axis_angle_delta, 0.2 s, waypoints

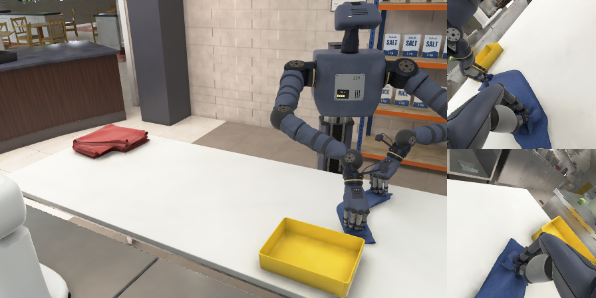R 683 -44 27, 0 0 -100, 100 5 0, 0, tips 15 39 125, 22 50 126, 4 47 126, -12 47 122, -27 49 109. L 438 73 26, 0 0 -100, -59 81 0, 0, tips 14 -43 124, 22 -51 126, 2 -49 124, -13 -47 122, -28 -49 109. Base. Camera 1762 -345 783, -91 -12 -41, -11 99 -4

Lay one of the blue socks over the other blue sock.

right position: 0.0 -0.1 -0.7; rotation: -0.18 0.61 -0.77 0.1; thumb: 0.6 4.5 -2.8; index: -0.4 -2.6 -1.4; middle: 0.2 -1.2 -0.7; ring: 0.0 0.1 0.0; little: 0.0 0.0 0.0
left position: -0.1 -0.1 -0.7; rotation: -0.19 -0.85 -0.49 0.1; gripper: 0.0; thumb: 0.7 -4.2 -2.7; index: -0.4 2.7 -1.5; middle: 0.3 1.0 -0.6; ring: 0.0 0.0 0.0; little: 0.0 -0.1 0.0
base: 0.0 0.0 0.0
